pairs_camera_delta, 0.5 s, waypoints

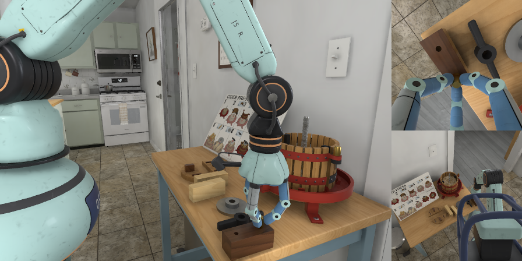R 135 180 480, 1 97 23, 62 -19 76, 11, tips 0 -14 146, 11 7 146, -11 6 145. Base. Camera 351, -2 -97 -22

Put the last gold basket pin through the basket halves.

position x=+5 y=-73 z=-1 grip=-11 thumb thumb_x=+0 thumb_y=+9 thumb_z=-5 index index_x=-11 index_y=-8 index_z=-6 middle middle_x=+11 middle_y=-6 middle_z=-6 | base forward=+0 left=+0 turn_left=+0.0
